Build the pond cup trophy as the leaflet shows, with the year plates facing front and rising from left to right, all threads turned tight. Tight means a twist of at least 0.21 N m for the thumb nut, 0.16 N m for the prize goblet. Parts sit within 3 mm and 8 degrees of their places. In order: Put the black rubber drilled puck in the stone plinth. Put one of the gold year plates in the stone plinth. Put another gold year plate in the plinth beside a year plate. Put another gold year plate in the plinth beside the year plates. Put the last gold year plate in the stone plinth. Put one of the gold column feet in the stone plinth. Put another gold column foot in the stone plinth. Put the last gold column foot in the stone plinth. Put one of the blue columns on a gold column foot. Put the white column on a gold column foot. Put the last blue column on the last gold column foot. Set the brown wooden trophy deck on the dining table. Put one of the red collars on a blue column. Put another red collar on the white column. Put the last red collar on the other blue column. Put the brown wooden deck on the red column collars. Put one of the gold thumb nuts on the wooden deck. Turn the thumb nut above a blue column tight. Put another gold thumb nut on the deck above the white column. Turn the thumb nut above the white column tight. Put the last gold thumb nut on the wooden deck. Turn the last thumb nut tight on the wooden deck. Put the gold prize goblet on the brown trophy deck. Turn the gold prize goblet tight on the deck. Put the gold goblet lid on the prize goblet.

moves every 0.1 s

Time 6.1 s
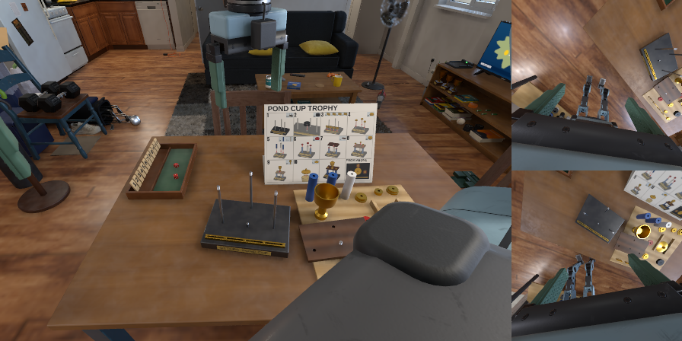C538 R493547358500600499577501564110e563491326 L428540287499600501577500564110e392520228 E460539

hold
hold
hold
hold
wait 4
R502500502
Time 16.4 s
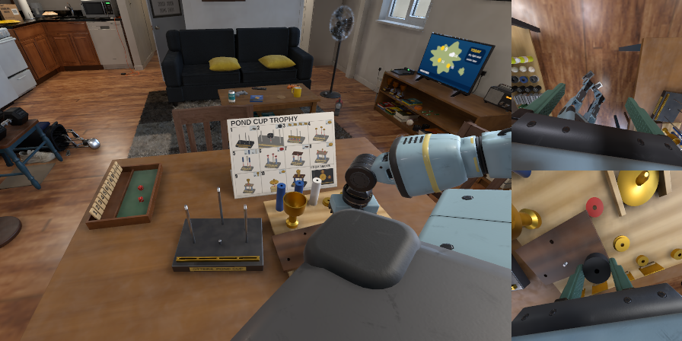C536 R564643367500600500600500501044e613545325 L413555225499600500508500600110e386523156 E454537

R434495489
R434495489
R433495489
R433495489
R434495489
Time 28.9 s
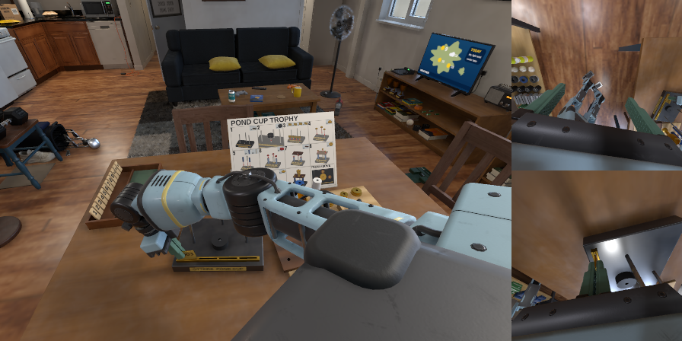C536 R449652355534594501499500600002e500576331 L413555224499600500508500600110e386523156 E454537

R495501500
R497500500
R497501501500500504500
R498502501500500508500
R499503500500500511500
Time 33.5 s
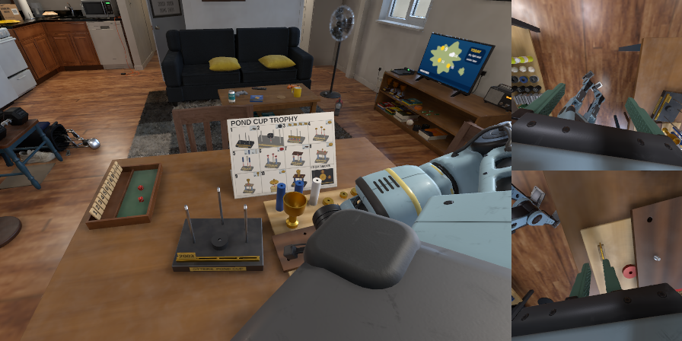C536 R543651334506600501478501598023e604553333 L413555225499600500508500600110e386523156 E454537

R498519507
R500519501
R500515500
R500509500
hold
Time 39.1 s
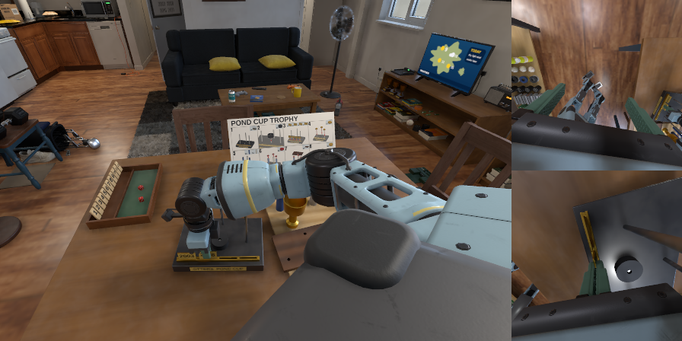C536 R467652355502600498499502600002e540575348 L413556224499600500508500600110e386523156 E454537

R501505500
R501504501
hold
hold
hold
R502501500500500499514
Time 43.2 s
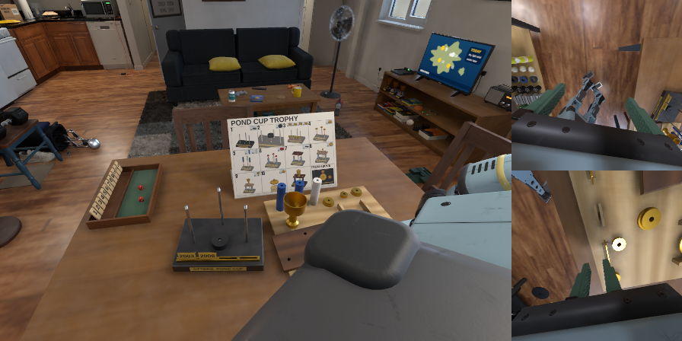C536 R599649344506600500479501598023e622531308 L413555224499600500508500600110e386523156 E454537

R495514517500499500500
R498518507
R500519501
R500516500
R500509500
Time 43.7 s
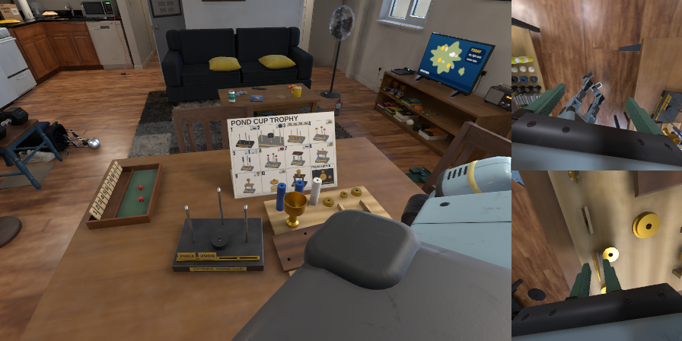C536 R597658348506600500478501597023e619537316 L413555224499600500508500600110e386523156 E454537

hold
R500500500
R500500500500500499477
hold
hold
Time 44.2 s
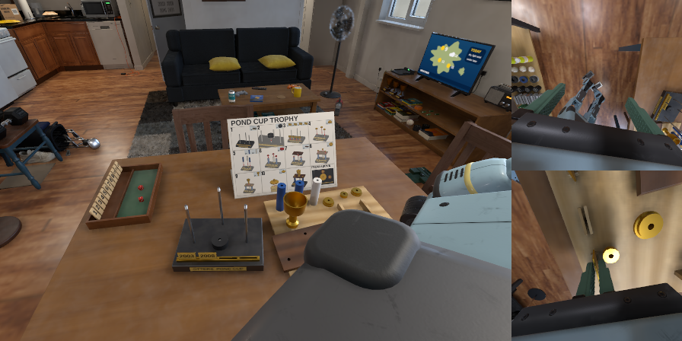C536 R597659348507600500478501597009e618538317 L413555224499600500508500600110e386523156 E454537

hold
hold
hold
R500490500e505496492
R496480499
R480476497500501501500
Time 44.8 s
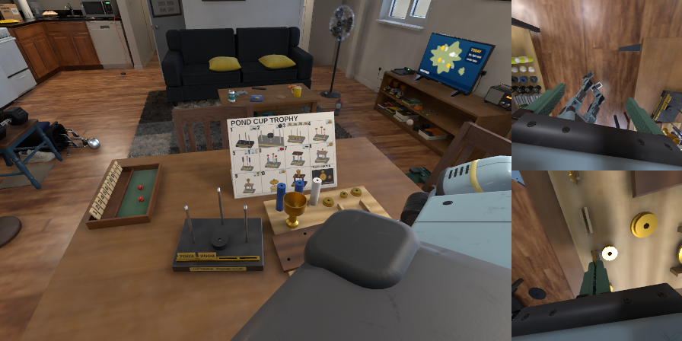C536 R596655348507600501478501598002e620536314 L413555224499600500508500600110e386523156 E454537

R461478494500502502500
R447483494500503502500
R440490493499503502500
R437493492499503502500e489520520
R437494492500503502500e487523522
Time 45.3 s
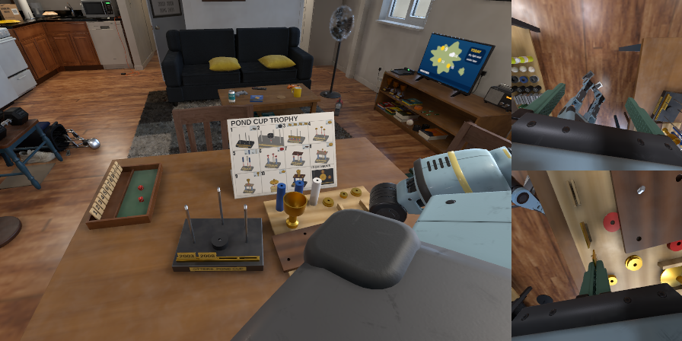C536 R569647345504600500483501598002e618539318 L413555224499600500508500600110e386523156 E454537

R438494492500503502500
R438494492499503502500
R438494492499503502500
R437494492500503502500
R437494492500503503500
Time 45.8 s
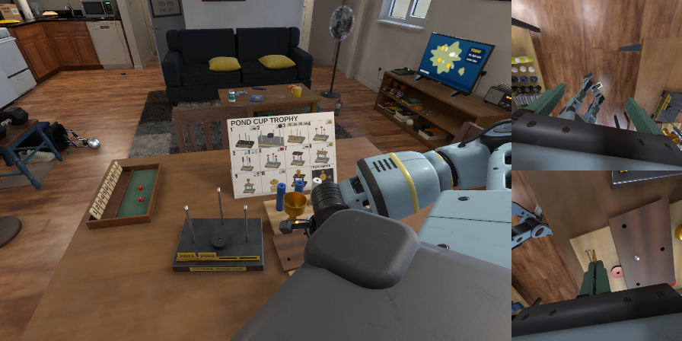C536 R535643340500600499488501599002e603552334 L413555224499600500508500600110e386523156 E454537

R438495493500503503500
R438496498500503502500
R437499504500503502500
R440504514500503503500e449517519
R444508522500503503500e451513515
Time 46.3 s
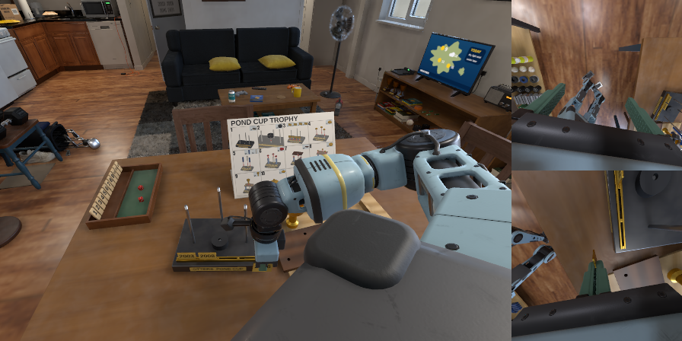C536 R502643341496600499494501600002e578565347 L413555224499600500508500600110e386523156 E454537

R450510529500503502500
R457511531500503502500
R469509525500502502500
R480507517501501502500
R491504509
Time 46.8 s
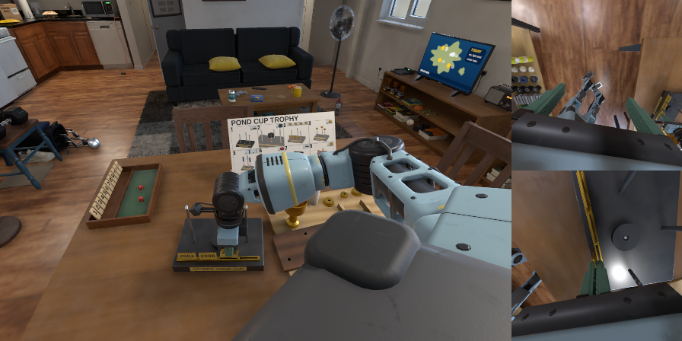C536 R482647354493600499498501600002e560570350 L413555224499600500508500600110e386523156 E454537

hold
hold
hold
R500503501
R499506501
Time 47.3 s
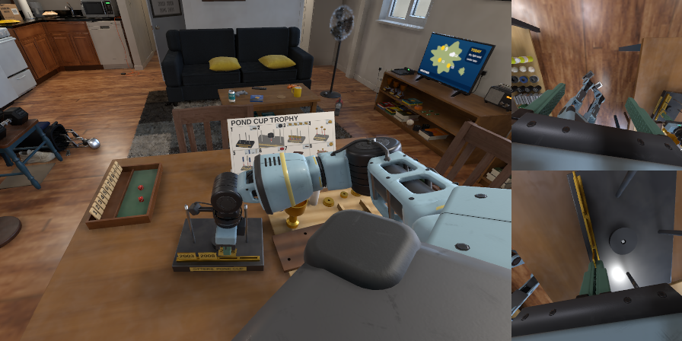C536 R481648355493600499498501600002e559570350 L413555224499600500508500600110e386523156 E454537

R499507500
R500505500
R501503499
hold
R501503498
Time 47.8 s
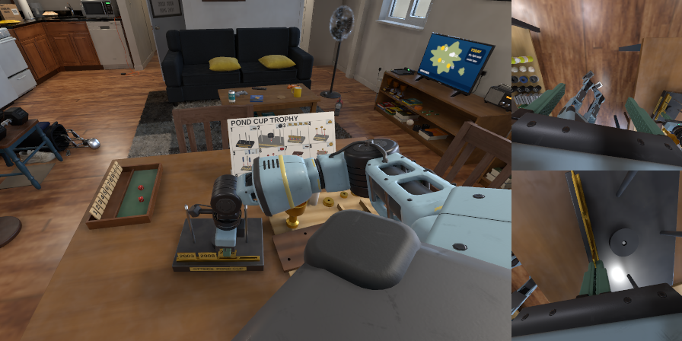C536 R481650355492600500498500600002e558571350 L413555224499600500508500600110e386523156 E454537

R501503497
R501503496
hold
R500501497
hold
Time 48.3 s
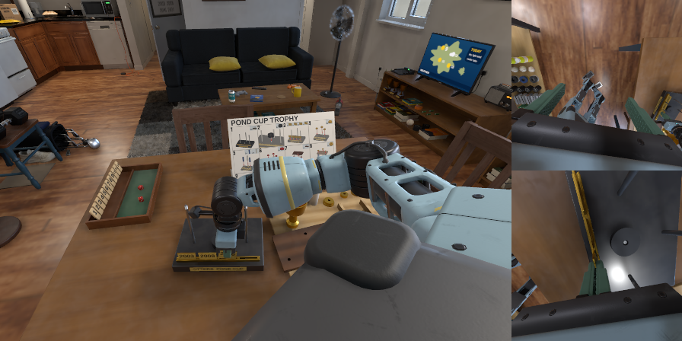C536 R481650355492600500499500600002e559571350 L413555224499600500508500600110e386523156 E454537

R500500497499500499500
hold
hold
hold
R502501499
R504501500
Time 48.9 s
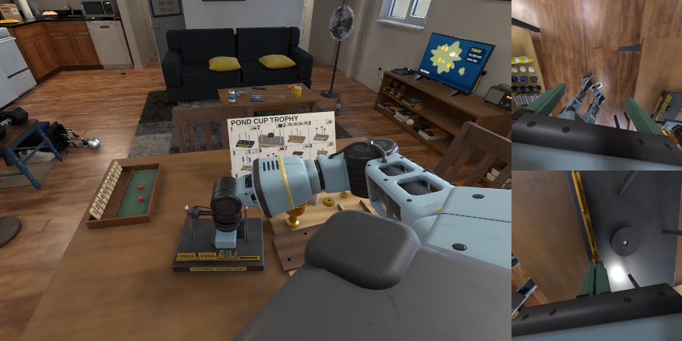C536 R481651355493600500498500600002e559572350 L413555224499600500508500600110e386523156 E454537

R505501500
R503500500
R503501500499500497500
R502502500500500493500
R501504500500500490500
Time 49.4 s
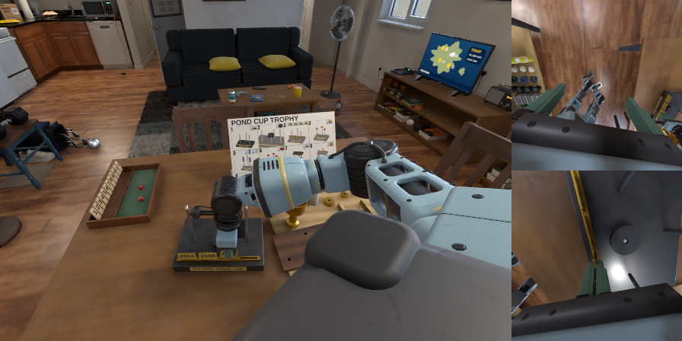C536 R482651355496600499499501600002e558572350 L413555224499600500508500600110e386523156 E454537

R501504500500500490500
R501505500500500492500
R501505500
R501504500
hold
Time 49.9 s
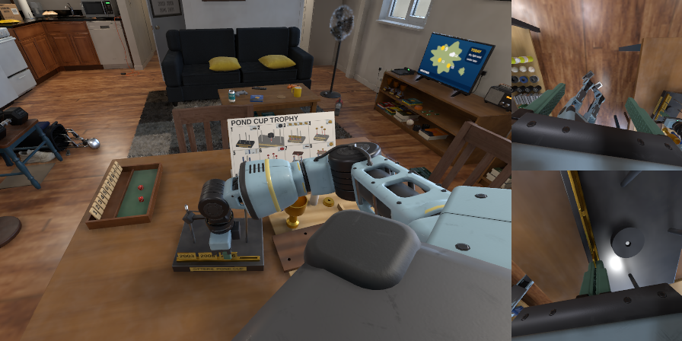C536 R481653355506600499499501600002e551573350 L413555224499600500508500600110e386523156 E454537

hold
hold
R501501500500500499514
hold
hold
hold
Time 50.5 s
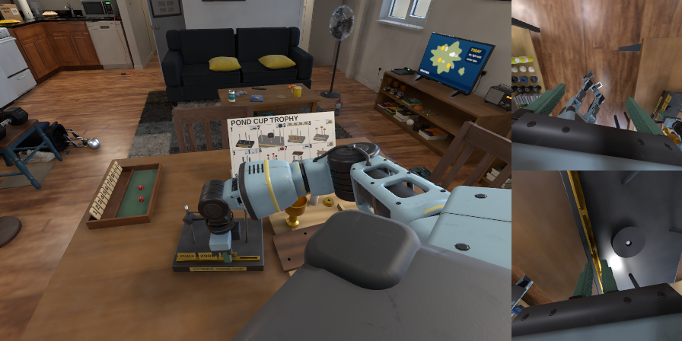C536 R482653355507600499499501600016e551573350 L413555224499600500508500600110e386523156 E454537

R499494500
R499484500
R506476493500500501500e512486503
R517473479500498502500e525484503
R528479466500497504507e537487500
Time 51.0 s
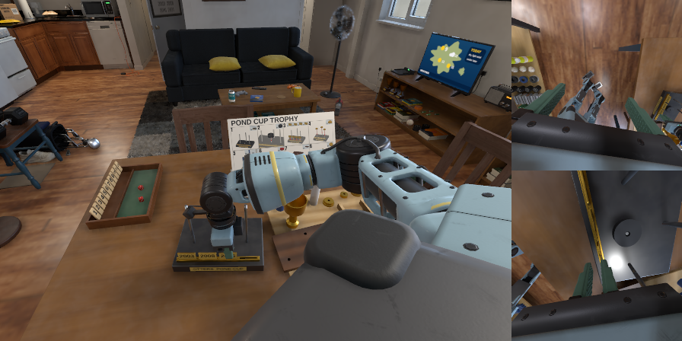C536 R485644351506600499497501600016e556568351 L413555224499600500508500600110e386523156 E454537

R537491458499497505500e544492496
R545499460499496505500
R553503468499496505500
R558504479499496505500
R561505489499496505500
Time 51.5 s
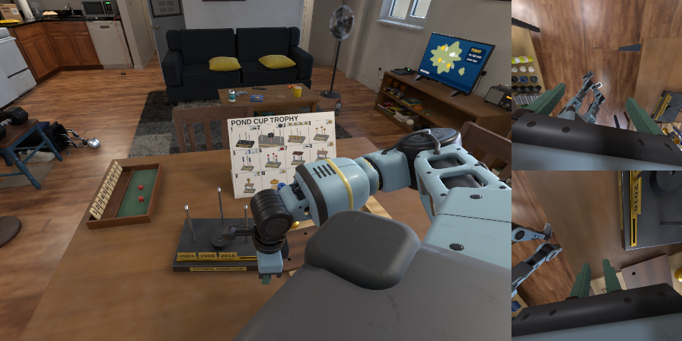C536 R510643333496600499491501600023e585563345 L413555224499600500508500600110e386523156 E454537

R562505495499496505500
R563505497499496505500
R563505497499496505500
R563506497499496505500
R561505498499497505500e533465460
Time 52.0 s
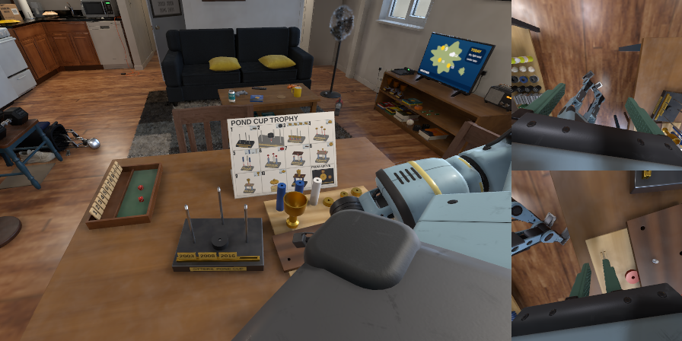C536 R543645331486599497483501599023e613545325 L413555224499600500508500600110e386523156 E454537

R558505498498497505500e525468464
R548504498499497504500e516475472
R535503499500498503500
R520501500
hold
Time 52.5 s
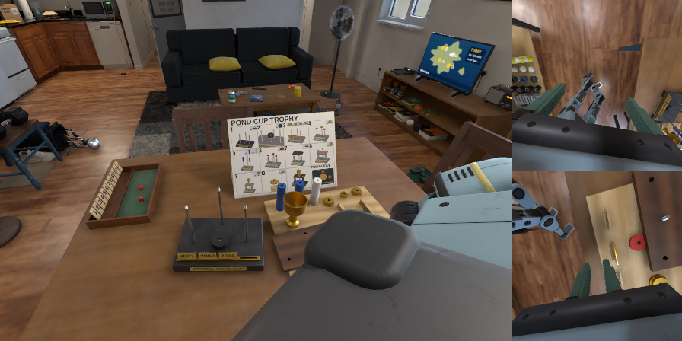C536 R566647330479598496479500598023e621533312 L413555224499600500508500600110e386523156 E454537

R502501500
hold
hold
R498502507
R496505515499499500500
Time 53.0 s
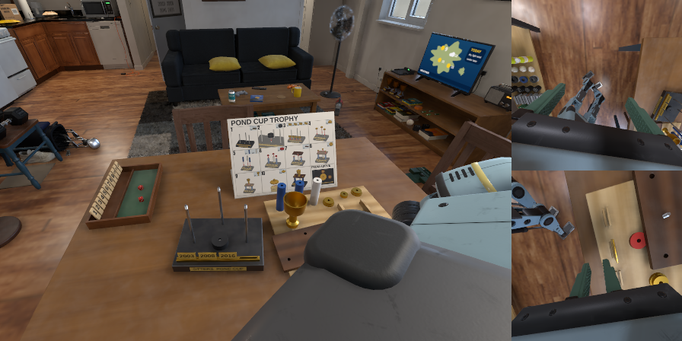C536 R566647331480598495479500598023e620533313 L413555224499600500508500600110e386523156 E454537

R495508522
R495510524500500500500
R496514516
R498518507
R500519502
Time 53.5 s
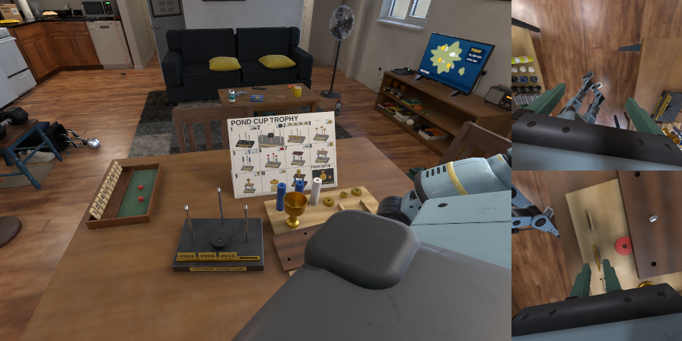C536 R564654340480598494479501598023e616539320 L413555224499600500508500600110e386523156 E454537

R500516501
R501510500
hold
hold
R499499500500500500477
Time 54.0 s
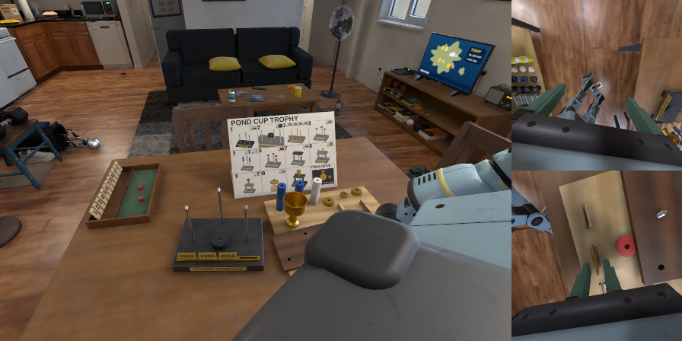C536 R564659340480598495479501598023e615542322 L413555224499600500508500600110e386523156 E454537

hold
R500500500
hold
hold
hold
R500491500
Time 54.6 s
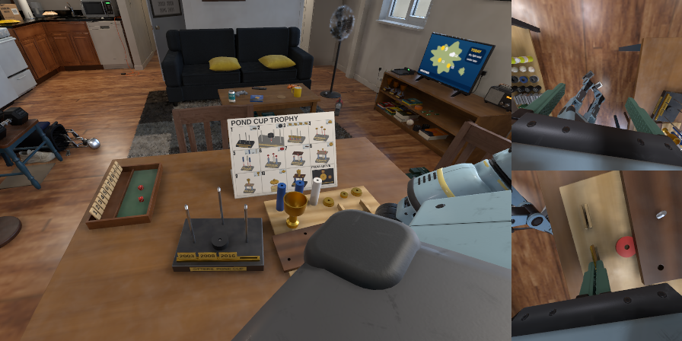C536 R564659340480598495479501598002e615542322 L413555224499600500508500600110e386523156 E454537

R497481500
R480477504500502501500
R461480508500503503500
R448488512499504503500
R442495514499505503500
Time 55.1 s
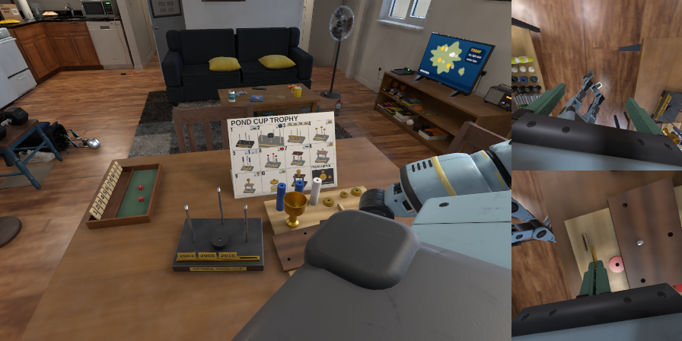C536 R550649343477597495483501598002e614542324 L413555224499600500508500600110e386523156 E454537

R439498515500506504500
R439498514500506504500
R439498513500505504500
R439499514500505504500
R442499514500506504500e465521522
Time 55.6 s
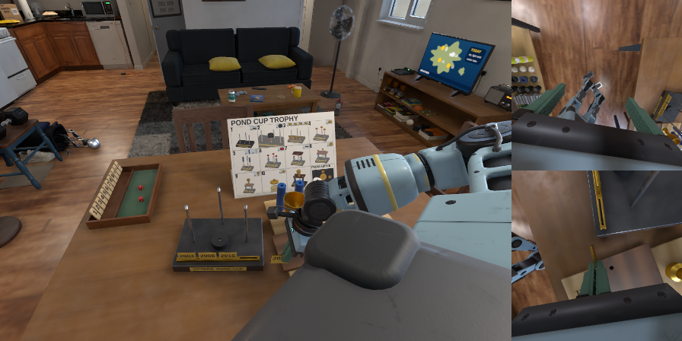C536 R517649351470595497493501600002e599557337 L413555224499600500508500600110e386523156 E454537

R448499512500505504500e465516519
R461498509500503503500
R475500505500502502500
R488499503
hold
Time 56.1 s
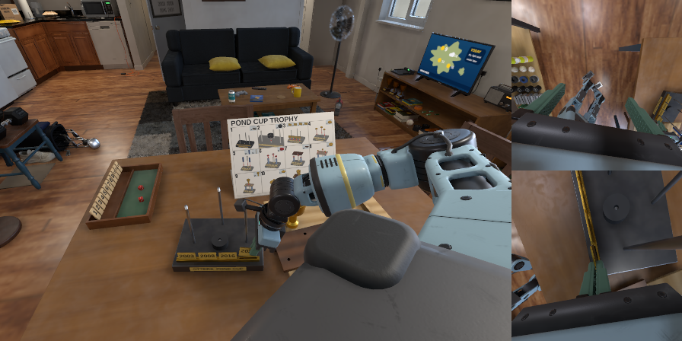C536 R499649355466594498499501600002e586563344 L413555224499600500508500600110e386523156 E454537

hold
hold
R500504500
R500507500
R500507500
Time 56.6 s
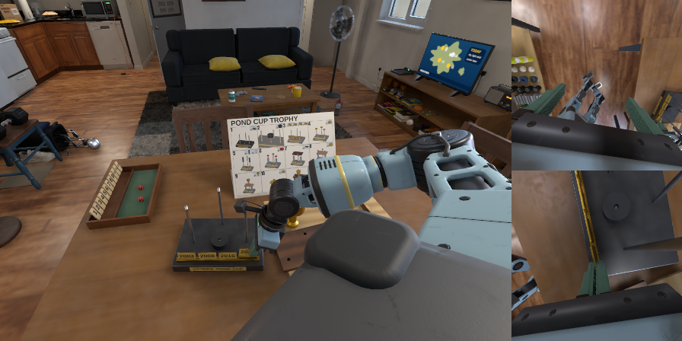C536 R498650355466594498498501600002e586564344 L413555224499600500508500600110e386523156 E454537

R500505500
R500503499
hold
R500503498
R500503497
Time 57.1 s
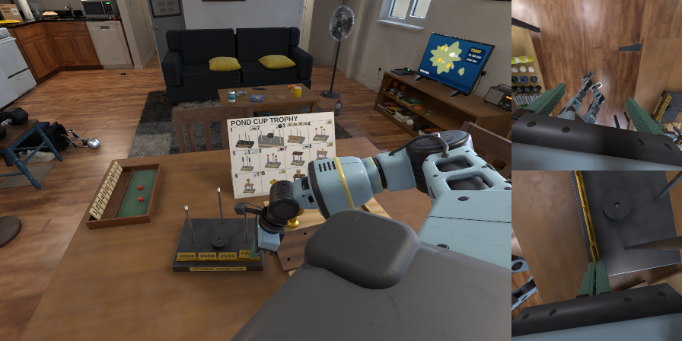C536 R499651355466594499499501600002e585564344 L413556224499600500508500600110e386523156 E454537

R499501497
hold
hold
R501500497499500500500
R503500499
R504500500
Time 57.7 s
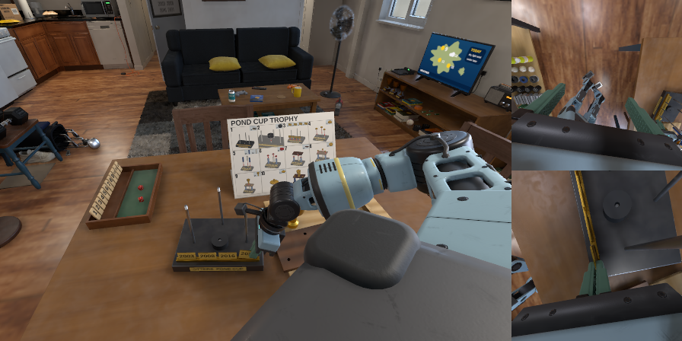C536 R499651355465594499499500600002e586564344 L413555224499600500508500600110e386523156 E454537

R504500500
R503500500500500499500
R503501500500500495500
R502502500500500491500
R501503500500500489500
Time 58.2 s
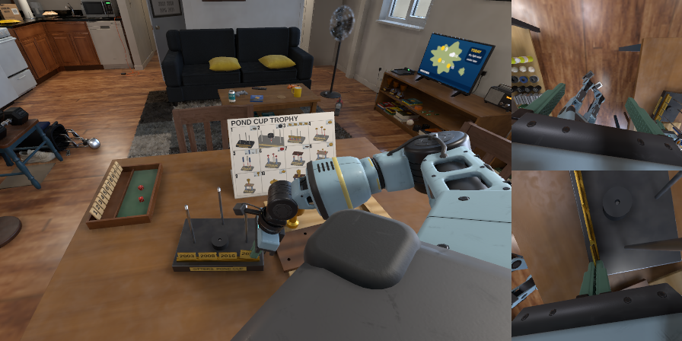C536 R499652355470595499499501600002e584565345 L413555224499600500508500600110e386523156 E454537

R501504500500500490500
R501505500
R501505500
hold
hold
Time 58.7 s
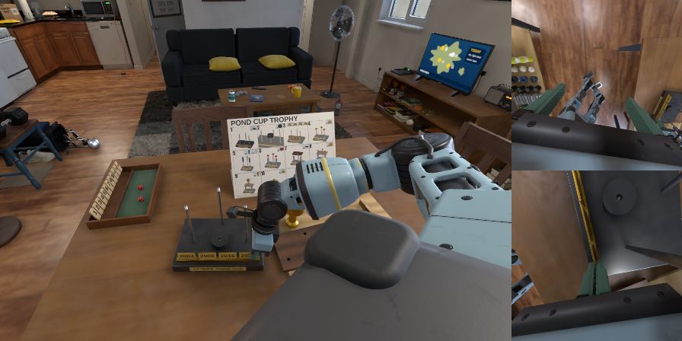C536 R499653355478598499499501600002e580566346 L413555224499600500508500600110e386523156 E454537

R501500500500500499514
hold
R500500500
hold
hold
R500494500
